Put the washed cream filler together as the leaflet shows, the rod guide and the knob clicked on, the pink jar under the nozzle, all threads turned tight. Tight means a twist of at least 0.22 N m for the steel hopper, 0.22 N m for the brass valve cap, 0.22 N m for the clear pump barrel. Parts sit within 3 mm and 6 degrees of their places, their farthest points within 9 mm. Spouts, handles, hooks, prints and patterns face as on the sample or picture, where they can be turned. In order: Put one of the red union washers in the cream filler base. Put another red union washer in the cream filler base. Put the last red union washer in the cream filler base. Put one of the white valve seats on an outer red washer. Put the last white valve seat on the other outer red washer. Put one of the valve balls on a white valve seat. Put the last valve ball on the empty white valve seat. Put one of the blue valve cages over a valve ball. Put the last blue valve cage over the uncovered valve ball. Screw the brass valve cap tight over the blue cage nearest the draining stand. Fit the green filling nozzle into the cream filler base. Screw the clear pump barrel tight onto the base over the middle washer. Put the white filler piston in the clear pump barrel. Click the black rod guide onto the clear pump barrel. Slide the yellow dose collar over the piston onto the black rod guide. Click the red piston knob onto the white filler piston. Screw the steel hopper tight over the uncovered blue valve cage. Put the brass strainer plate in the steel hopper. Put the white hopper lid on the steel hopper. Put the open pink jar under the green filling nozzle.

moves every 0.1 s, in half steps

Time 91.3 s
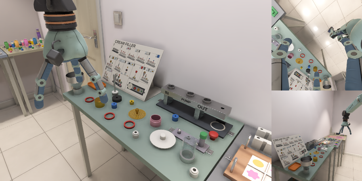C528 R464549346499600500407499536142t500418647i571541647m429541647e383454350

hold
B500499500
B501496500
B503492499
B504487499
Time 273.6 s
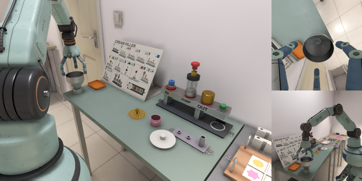C528 R411591483500600500405500530115t500435647i557533646m444532647e427486408

R496540494t500507500i495497500m504498500
R499538497
R500528500m504498500
R501516498i495497500m504497500
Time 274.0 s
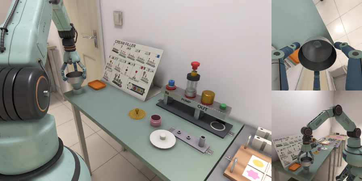C528 R411598482500600500405500530105t500441647i552530646m447531647e426489410

Ri495497500m504497500
Ri495497500m504497500
Rt500502500i500500501m504498500
Rt500503500m501500500
Rt500504500
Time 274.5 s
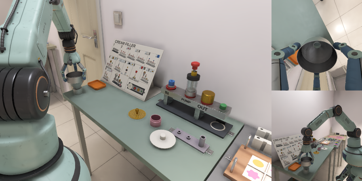C528 R411599482500600500405500530099t500443647i551529647m451528647e426489410

Rt500499500
Rt500507500i490494500m511493500
Rt500515499i479488498m522487498
Rt500522498i472484495m529483495
hold
Rm527485495
hold
R502498501
R509492500
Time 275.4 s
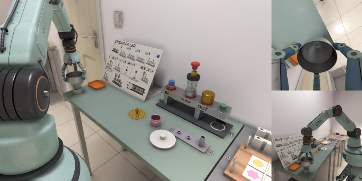C528 R411599482500600500405500530095t500445647i549528647m453527647e426489410

R523482497
R546470489500496500500
R571460483500492500500
R588458479500490500500
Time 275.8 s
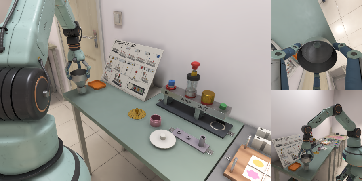C528 R420594480500600500404500527095t500445647i549528647m453527647e431484407

R596458479500486500500
R596462479500484500500
R599462477500482500500
R598464475498480499500
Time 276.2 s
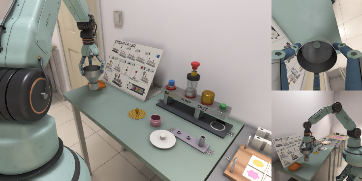C528 R441586476499600501401499515095t500445647i548528647m453527647e441477401

R597466477499480497500
R597466477499480497500
R597466477498478499500
R597466477500476500500
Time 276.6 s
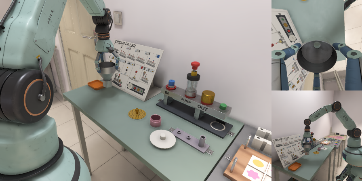C528 R462579471499600500400499500095t500445647i548528647m453527647e449474396

R599466477501476498500
R601466478499476497500
R599468477498478499500i474484496
R597468477500478500500
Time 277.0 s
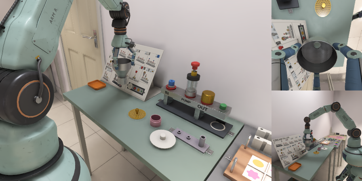C528 R484573466499600500402499482095t500445647i549528647m453527647e457472392

R600466476501476498500
R597468477499478497500
R599470477499478497500
R599470477500480500500
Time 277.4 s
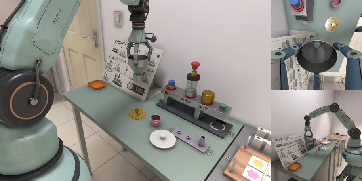C528 R505566461499600500406499465095t500445647i549528647m453527647e465474390

R599470477500482500500
R602470476499482497500
R597472477499484497500
R592474479500488500500
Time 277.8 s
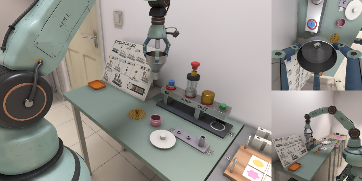C528 R527560456499600499412499453095t500445647i549528647m453527647e475478389

R582478481500490500500
R563486486
R536492492
R517496496
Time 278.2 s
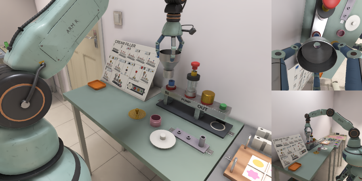C528 R541558453499600500414499449095t500445647i549528647m453527647e483484390

hold
hold
hold
R507504494501500498500
R516514489503500499500
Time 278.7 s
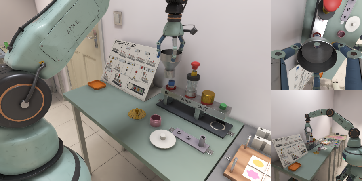C528 R542558453500600500414500449095t500445647i549528647m453527647e483484390

R516520487
R516520489502500501500
R509516493
R503516497
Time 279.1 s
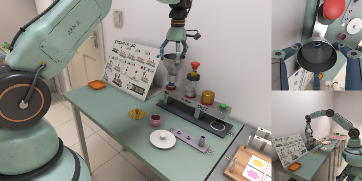C528 R545563451499600501414500449095t500445647i549528647m453527647e485485389

R498518499
R498520499
R499518502
R499516502
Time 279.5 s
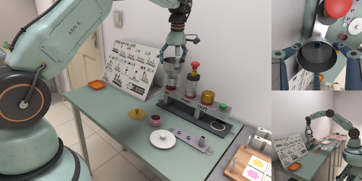C528 R545567451499600501414500449095t500445647i549528647m453527647e485486389

R500514500
R501512498
hold
R498500499
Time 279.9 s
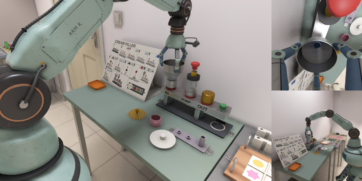C528 R545570451499600501414500449095t500445647i549528647m453527647e486487390

hold
hold
R500500500500546500500
R498500499500592500500
R498500499503610499500
